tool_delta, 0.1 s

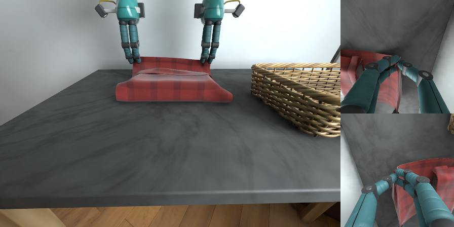R 112 73 452, 1 100 -3, 0 -3 -100, 0, tips 0 -8 146, 12 4 148, -12 2 147. L -110 73 448, 1 100 -3, 0 3 100, 0, tips 0 8 146, 12 -3 147, -12 -4 147. Base. Head 0 32. Camera 136, 0 52 85, 100 0 0

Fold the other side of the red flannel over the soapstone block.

R500519477502500500501t500518491i500485493m500485493 L500483480498500500500t500483491i500513494m500512494
